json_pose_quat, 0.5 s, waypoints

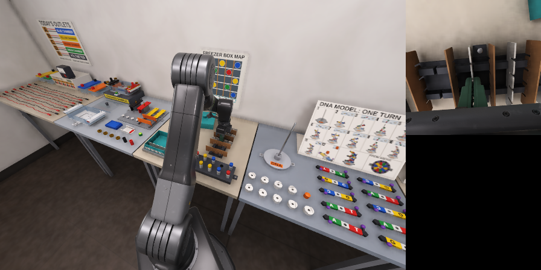R 438 -414 833, 0 0 -100, 65 -76 0, 2. Base. Camera -93 -38 1443, 67 -32 -67, -43 -90 0
{"arm": {"position": [0.438, -0.414, 0.833], "rotation": [0.001, 0.939, 0.345, -0.002], "gripper": 0.002}, "base": [0.000, 0.000, 0.000]}

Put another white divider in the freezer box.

{"arm": {"position": [0.438, -0.414, 0.852], "rotation": [0.000, 0.939, 0.345, -0.002], "gripper": 0.000}}
